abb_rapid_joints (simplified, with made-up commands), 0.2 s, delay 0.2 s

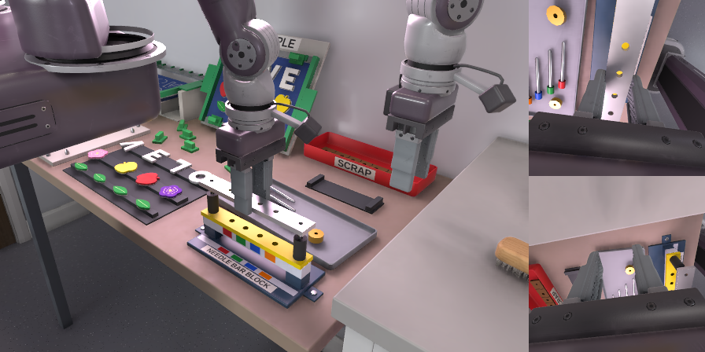R joints 34 24 48 82 0 26 -124, 372 -402 960, 0 0 -100, -100 0 0, 40. L joints -65 52 27 73 0 27 155, 252 -217 897, 0 -1 -100, -100 0 0, 31. Torso joints 826. Base. Camera -152 -597 1239, 66 58 -48, 66 -75 1
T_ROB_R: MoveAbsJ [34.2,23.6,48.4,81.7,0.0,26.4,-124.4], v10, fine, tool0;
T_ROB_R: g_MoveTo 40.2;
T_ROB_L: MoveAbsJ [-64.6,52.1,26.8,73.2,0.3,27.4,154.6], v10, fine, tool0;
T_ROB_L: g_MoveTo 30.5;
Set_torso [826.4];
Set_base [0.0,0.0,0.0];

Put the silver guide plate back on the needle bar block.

T_ROB_L: MoveAbsJ [-64.6,54.4,27.0,71.7,0.3,26.2,154.6], v50, fine, tool0;
T_ROB_L: g_MoveTo 21.4;
Set_base [-0.1,0.1,0.0];
